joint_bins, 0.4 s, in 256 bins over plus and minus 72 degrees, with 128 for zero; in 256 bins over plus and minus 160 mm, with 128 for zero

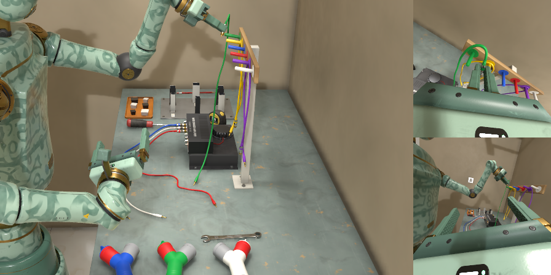R joints 65 84 -80 109 -8 81 -165, 389 -257 1136, 7 96 26, 91 -17 39, 110. L joints 75 10 -9 95 59 -128 -101, 658 238 1268, 85 -3 -53, 18 -92 34, 10. Torso joints 331. Base. Camera 506 -1424 1759, 6 88 -46, 100 -5 3

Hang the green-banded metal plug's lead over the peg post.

128 128 128 128 128 128 128 255 132 129 120 116 122 136 111 0 128 128 128 128
